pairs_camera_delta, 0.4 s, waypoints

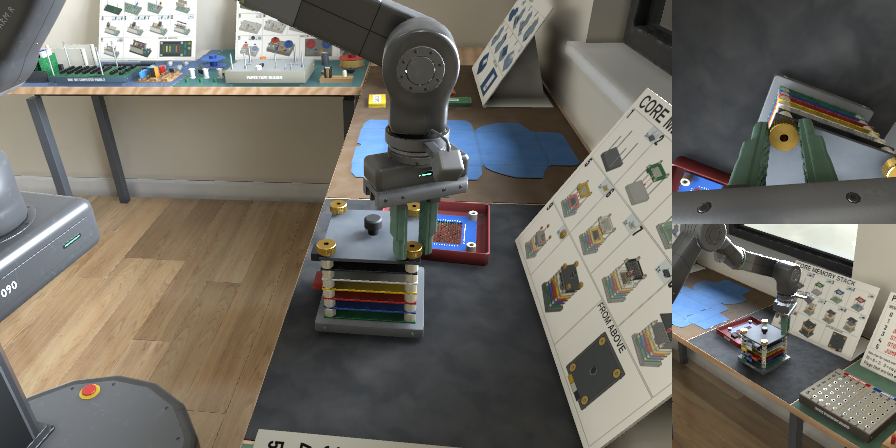R 95 26 663, 4 86 50, -95 18 -24, 23. Base. Camera 1241, -4 -86 -50

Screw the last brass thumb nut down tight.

position x=+1 y=+0 z=+0 rotation rx=+2.2 ry=+47.9 rz=+28.0 grip=-10
